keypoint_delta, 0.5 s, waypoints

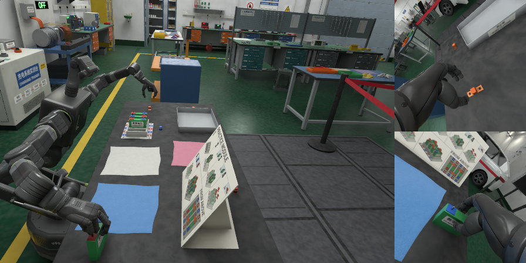R -262 638 570, 21 98 1, 98 -21 1, 23, tips 15 27 124, 23 65 125, 6 65 125, -10 40 60, -21 40 55. L -309 611 1801, 0 100 -1, -98 0 -19, 49, tips 15 -15 124, 24 -79 125, 6 -79 125, -10 -41 66, -21 -39 59. Base. Camera 1513, 3 44 90, 100 -8 0

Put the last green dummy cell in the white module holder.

R500494500515497499486503498t501518495i499489497m499493497r499502497l500501498 L500500500496500499504500501t500500500i500500500m500501500r500500500l501500499
